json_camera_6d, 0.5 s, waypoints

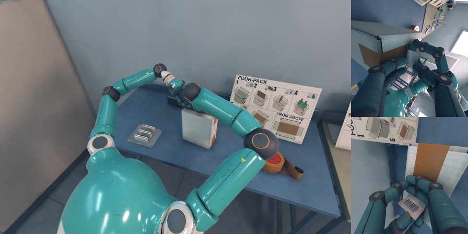R 138 -57 905, 32 16 93, -18 98 -11, 0, tips 0 -10 144, 12 1 145, -12 -1 143. L 79 -71 896, 68 72 -14, 44 -55 -70, 12, tips 0 15 145, 12 -14 146, -12 -14 146. Base. Camera 1624, -5 -76 -64
{"right": {"position": [0.138, -0.057, 0.905], "rotation": [0.932, 0.130, -0.338, -0.176, 0.978, -0.108], "gripper": 0.000, "thumb": [0.000, -0.010, 0.144], "index": [0.012, 0.001, 0.145], "middle": [-0.012, -0.001, 0.143]}, "left": {"position": [0.079, -0.071, 0.896], "rotation": [0.588, -0.413, 0.695, 0.443, -0.555, -0.704], "gripper": 0.012, "thumb": [0.000, 0.015, 0.145], "index": [0.012, -0.014, 0.146], "middle": [-0.012, -0.014, 0.146]}, "base": [0.000, 0.000, 0.000]}

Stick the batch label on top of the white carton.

{"right": {"position": [0.139, -0.053, 0.908], "rotation": [0.932, 0.130, -0.337, -0.177, 0.978, -0.113], "gripper": 0.001, "thumb": [0.000, -0.009, 0.144], "index": [0.012, 0.002, 0.145], "middle": [-0.012, 0.007, 0.146]}, "left": {"position": [0.052, -0.087, 0.901], "rotation": [0.537, -0.435, 0.723, 0.470, -0.558, -0.684], "gripper": 0.037, "thumb": [0.000, 0.031, 0.145], "index": [0.012, -0.030, 0.146], "middle": [-0.012, -0.029, 0.146]}, "base": [0.000, 0.000, 0.000]}
